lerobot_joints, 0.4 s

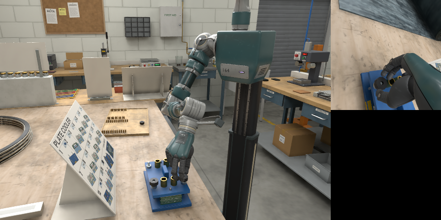R joints 32 9 -52 98 8 -80 39, 526 96 93, 2 1 -100, 96 29 2, 30, tips 17 26 124, 24 71 125, 6 71 125, -9 41 58, -22 40 53. Torso joints 873. Base. Camera 1042 529 545, -67 -67 -32, -71 71 0
{"j1.pos": 32.2, "j2.pos": 9.1, "j3.pos": -52.0, "j4.pos": 98.1, "j5.pos": 8.1, "j6.pos": -79.6, "j7.pos": 38.6, "grip.pos": 31, "thumb_x.pos": 17.2, "thumb_y.pos": 25.8, "thumb_z.pos": 124.0, "index_x.pos": 23.7, "index_y.pos": 70.6, "index_z.pos": 125.0, "middle_x.pos": 6.1, "middle_y.pos": 70.9, "middle_z.pos": 124.6, "ring_x.pos": -9.3, "ring_y.pos": 40.8, "ring_z.pos": 58.3, "little_x.pos": -21.6, "little_y.pos": 40.1, "little_z.pos": 52.6, "t1.pos": 873.1, "forward.pos": 0.0, "left.pos": 0.0, "turn_left.pos": 0.0}

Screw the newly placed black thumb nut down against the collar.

{"j1.pos": 33.2, "j2.pos": 11.5, "j3.pos": -50.2, "j4.pos": 103.3, "j5.pos": 12.6, "j6.pos": -83.1, "j7.pos": 35.3, "grip.pos": 34, "thumb_x.pos": 17.6, "thumb_y.pos": 26.0, "thumb_z.pos": 124.0, "index_x.pos": 23.7, "index_y.pos": 70.7, "index_z.pos": 125.0, "middle_x.pos": 5.1, "middle_y.pos": 75.2, "middle_z.pos": 125.7, "ring_x.pos": -9.4, "ring_y.pos": 40.9, "ring_z.pos": 58.4, "little_x.pos": -21.1, "little_y.pos": 40.6, "little_z.pos": 52.0, "t1.pos": 873.0, "forward.pos": 0.0, "left.pos": -0.1, "turn_left.pos": 0.0}
